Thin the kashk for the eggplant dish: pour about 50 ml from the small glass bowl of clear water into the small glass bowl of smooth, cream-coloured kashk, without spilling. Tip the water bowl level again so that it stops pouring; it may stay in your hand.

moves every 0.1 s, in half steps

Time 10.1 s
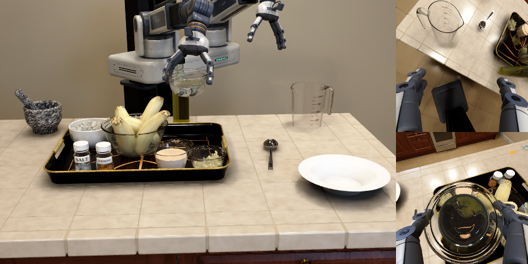C520 R498586603484576437403500524111t500435647i512566647m488562647e496543664 L567576708494590457415474455126t500575645i512426647m488426647e559531754

R456474434500464500500
R455482431500464500500
R453492433500466502500
R450502437500466502500
R450510439501466504500
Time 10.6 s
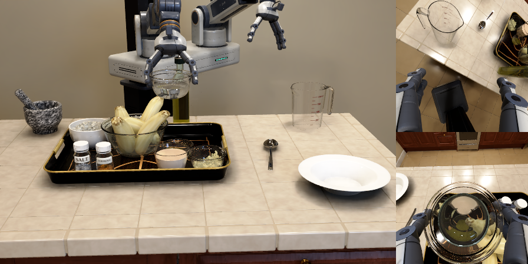C520 R486582583507576436401499489111t500435646i512566647m488562647e477540647 L567576708494590457415474455126t500575645i512426647m488426647e559531754

R449516443503466507500
R450522449503466509500
R451530455502466511500
R452536459502466511500
R453540464502466511500
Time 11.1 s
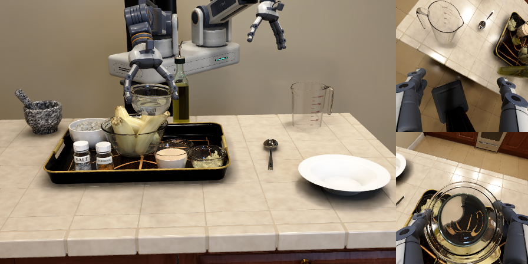C520 R473591569520579442409493459111t500435646i512566647m488562647e460545630 L567576708494590457415474455126t500575645i512426647m488426647e559531754

R456542470501468508500
R459542477501472508500
R464540484499476506500
R469534489499478504500
R473528493500482502500
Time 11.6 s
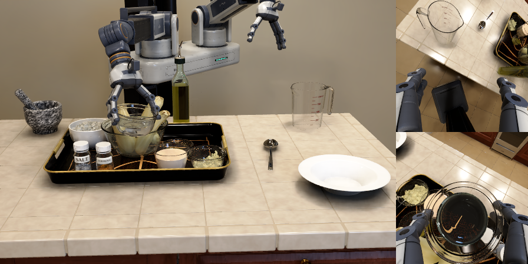C520 R464602563528581448421489439111t500435646i512566647m488562647e447554620 L567576708495590457415474455126t500575645i512426647m488426647e559531754

R480520497500486502500
R486514500500492502500
R492508501500494500500
hold
hold
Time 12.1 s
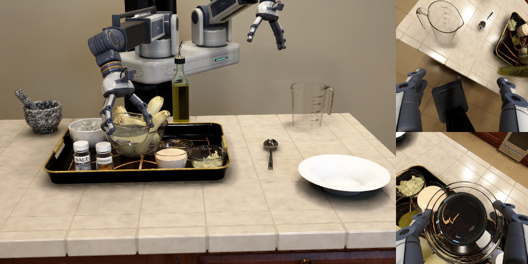C520 R460608562533581452428488432111t500435646i512566647m488562647e442558617 L567576708495590457415474455126t500575645i512426647m488426647e559531754

hold
hold
hold
R501492504
hold
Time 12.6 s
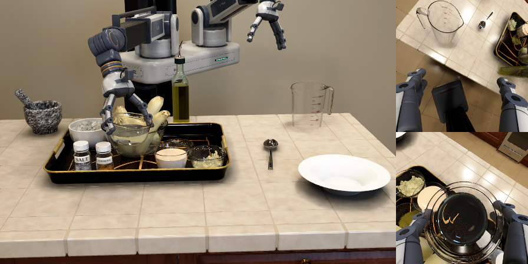C520 R460607562533581452428488432111t500435646i512566647m488562647e442558617 L567576708495590457415474455126t500575645i512426647m488426647e559531754

Rt500519503i500479504
hold
R499494504
R501494504500500502500
R506492503499498504500
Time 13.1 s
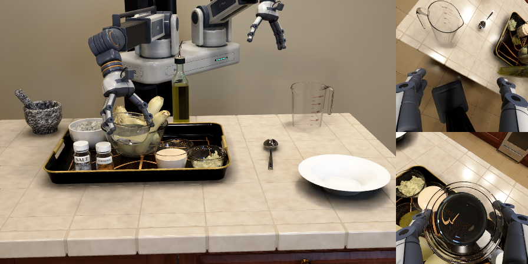C520 R460607562532581452428488432111t500435646i512565647m488561647e443558617 L567576708495590457415474455126t500575645i512426647m488426647e559531754

R516492501499494506500
R528492501498490510500
R538494500499488516500
R543492499497484520500
R545492499496480522500
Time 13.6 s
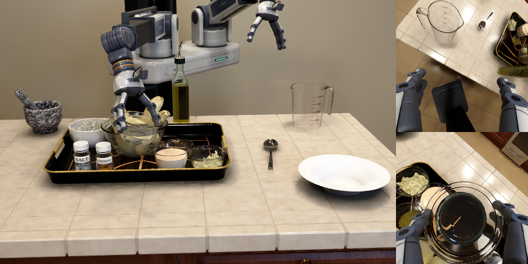C520 R467607561528584453437480425111t500435646i512565647m488561647e451556615 L567576708495590457415474455126t500575645i512426647m488426647e559531754

R540494501496478522500
R538494502495478519500
R528492501495480519500
R520492501493482519500
R512492500493482517500
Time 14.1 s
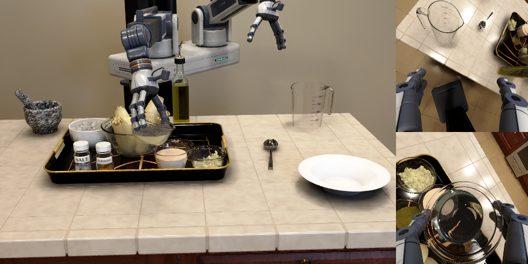C520 R476607561520586454456466417112t500434646i512565647m488561647e462555614 L567576708495590457415474455126t500575645i512426647m488426647e559531754

R506494501496484513500
R502494500496488510500
R502494502496492510500
R504492503495492507500
R504492501495492507500
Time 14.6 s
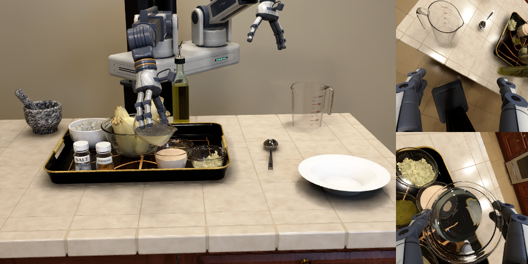C520 R477607560517587453468460414112t500434646i512565647m488561647e465555614 L567576708495590457415474455126t500575645i512426647m488426647e559531754

R502492500497492508500
R502494502497492508500
R504494503495492507500
R504494503495490507500
R504494503497490508500
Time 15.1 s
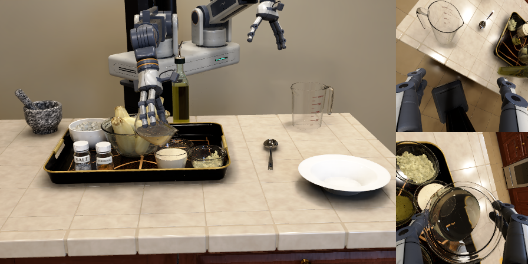C520 R478607559515586451479454414112t500434646i512565647m488561647e466555615 L567576708495590457415474455126t500575645i512426647m488426647e559531754

R504494503497492508500
R504494503495492507500
R504494503495492507500
R502494502495492507500
R504494503495492505500
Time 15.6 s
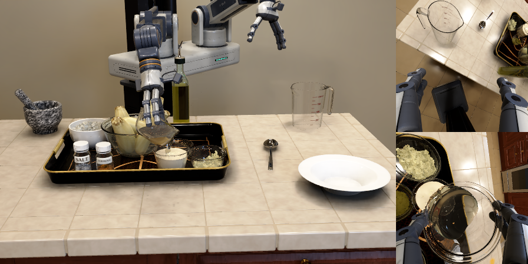C520 R479607559513585449489450414112t500434646i512565647m488561647e468555616 L567576708495590457415474455126t500575645i512426647m488426647e559531754

R502494502
hold
hold
hold
Ri500481503m500485502
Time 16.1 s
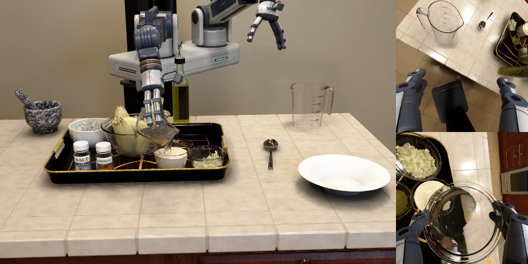C520 R479607559514584448491449414112t500434646i512565647m488561647e468556616 L567576708495590457415474455126t500575645i512426647m488426647e559531754

hold
R497494504503504496500
R495494505508510489500
R491494505511518484500
R489494506512522478500t500525502i500479502m500483501
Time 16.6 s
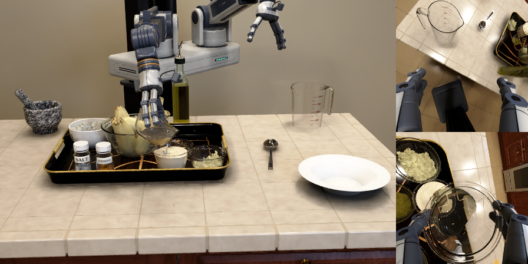C520 R478607559516586451484453413111t500434646i512565647m488561647e466555614 L567576708495590457415474455126t500575645i512426647m488426647e559531754

R488494508512524476500
R488494508513526474500
R486494508511526473500
R486494510511524473500
R486492510509524473500
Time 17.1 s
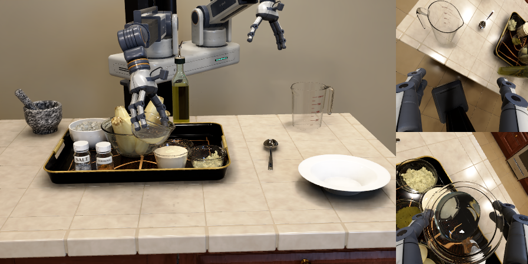C520 R475607560525586455456469416108t500437645i512564646m488561647e459555613 L567576708495590457415474455126t500575645i512426647m488426647e559531754

R484490509507524473500
R484492511507522473500
R484492511505518472500
R484492509504514476500
R486494508502512478500
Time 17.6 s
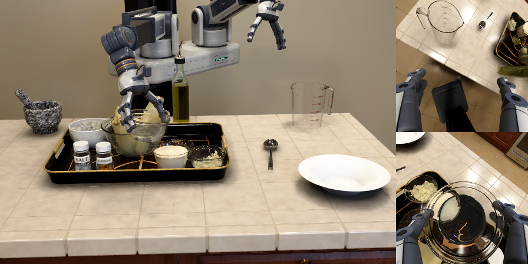C520 R472606562537581455435488425109t500437645i512565646m488561647e449557616 L567576708495590457415474455126t500575645i512426647m488426647e559531754

R489496506501508480500
R491496505501506484500
R493494505502504488500
R495494505501502492500
hold
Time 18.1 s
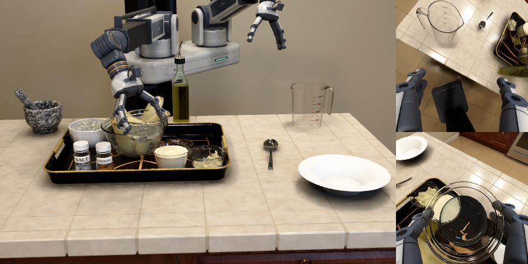C520 R469606563546576454429500429108t500437645i512565646m488561646e444559617 L567576708495590457415474455126t500575645i512426647m488426647e559531754

hold
hold
hold
hold
hold
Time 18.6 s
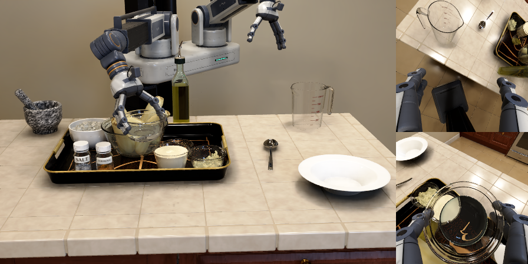C520 R469606563546576454429500429108t500437645i512565646m488561646e443559617 L567576708495590457415474455126t500575645i512426647m488426647e559531754

hold
hold
hold
hold
hold
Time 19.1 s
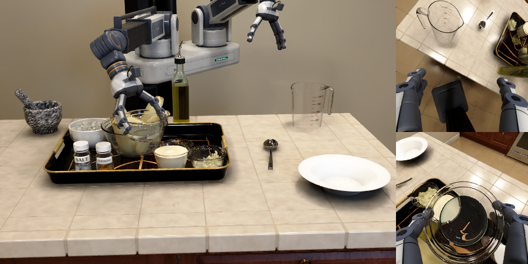C520 R469606563546576454429500429108t500437645i512565646m488561646e443559617 L567576708495590457415474455126t500575645i512426647m488426647e559531754

hold
hold
hold
hold
hold
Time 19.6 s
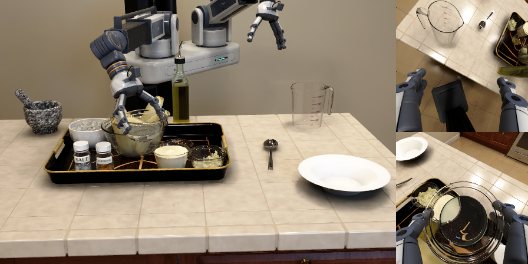C520 R469606563546576454429500429108t500437645i512565646m488561646e443559617 L567576708495590457415474455126t500575645i512426647m488426647e559531754

Rt500521503i500478503m500482503
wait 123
Ri500477503
done
